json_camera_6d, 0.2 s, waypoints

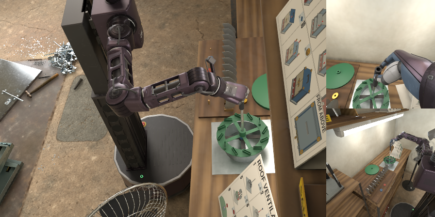R 262 -51 1298, 38 15 91, 89 22 -41, 6, tips 13 25 104, 13 49 105, 6 38 53, -8 36 47, -18 35 43. Base. Camera 1356, -18 -61 -77
{"arm": {"position": [0.262, -0.051, 1.298], "rotation": [0.263, -0.964, 0.044, 0.885, 0.223, -0.408], "gripper": 0.006, "thumb": [0.013, 0.025, 0.104], "index": [0.013, 0.049, 0.105], "middle": [0.006, 0.038, 0.053], "ring": [-0.008, 0.036, 0.047], "little": [-0.018, 0.035, 0.043]}, "base": [0.000, 0.000, 0.000]}

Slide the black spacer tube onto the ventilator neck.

{"arm": {"position": [0.262, -0.049, 1.300], "rotation": [0.265, -0.963, 0.046, 0.886, 0.224, -0.407], "gripper": 0.000, "thumb": [0.013, 0.039, 0.100], "index": [0.016, 0.035, 0.100], "middle": [0.006, 0.038, 0.052], "ring": [-0.008, 0.035, 0.048], "little": [-0.018, 0.035, 0.043]}, "base": [0.000, 0.000, 0.000]}
